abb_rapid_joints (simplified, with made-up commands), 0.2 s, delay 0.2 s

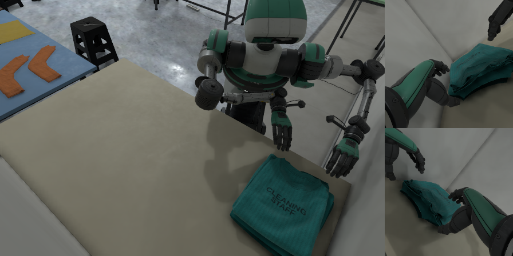R joints 102 -2 -103 121 12 -112 107, 418 140 97, 62 7 -78, 77 10 63, 85, tips 15 -1 124, 21 98 125, 4 100 125, -12 98 121, -28 98 106. L joints 117 113 -116 131 111 -9 -35, 489 317 97, 57 -27 -78, -71 33 -63, 82, tips 15 1 124, 21 -95 125, 4 -97 125, -12 -96 121, -28 -97 106. Torso joints 156. Base. Camera 1077 -118 852, -65 -11 -75, -22 97 5
T_ROB_R: MoveAbsJ [102.1,-1.6,-103.4,120.7,11.5,-112.3,107.3], v10, fine, tool0;
T_ROB_R: g_MoveTo 85.4;
T_ROB_R: Set_thumb [14.8,-1.4,124.4];
T_ROB_R: Set_index [21.3,98.4,125.3];
T_ROB_R: Set_middle [4.0,99.6,125.1];
T_ROB_R: Set_ring [-12.4,97.7,121.3];
T_ROB_R: Set_little [-27.8,98.1,105.5];
T_ROB_L: MoveAbsJ [117.1,112.5,-116.1,130.7,111.4,-8.5,-35.1], v10, fine, tool0;
T_ROB_L: g_MoveTo 81.8;
T_ROB_L: Set_thumb [15.2,1.2,124.0];
T_ROB_L: Set_index [20.8,-94.6,125.1];
T_ROB_L: Set_middle [4.0,-96.5,125.2];
T_ROB_L: Set_ring [-12.1,-95.6,121.4];
T_ROB_L: Set_little [-27.8,-97.1,106.1];
Set_torso [156.3];
Set_base [0.0,0.0,0.0];

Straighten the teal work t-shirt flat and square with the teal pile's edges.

T_ROB_R: MoveAbsJ [102.7,-0.2,-104.4,120.9,10.0,-110.1,107.4], v30, fine, tool0;
T_ROB_R: g_MoveTo 70.4;
T_ROB_R: Set_thumb [15.1,5.5,124.3];
T_ROB_R: Set_index [21.2,88.7,125.4];
T_ROB_R: Set_middle [4.0,90.4,125.1];
T_ROB_R: Set_ring [-12.4,88.0,121.3];
T_ROB_R: Set_little [-27.7,91.5,108.8];
T_ROB_L: MoveAbsJ [118.0,112.1,-118.0,130.7,112.0,-7.0,-36.4], v40, fine, tool0;
T_ROB_L: g_MoveTo 72.9;
T_ROB_L: Set_thumb [15.1,-4.3,124.5];
T_ROB_L: Set_index [20.7,-89.3,125.3];
T_ROB_L: Set_middle [4.0,-90.8,125.2];
T_ROB_L: Set_ring [-12.1,-89.9,121.4];
T_ROB_L: Set_little [-27.8,-92.7,108.1];
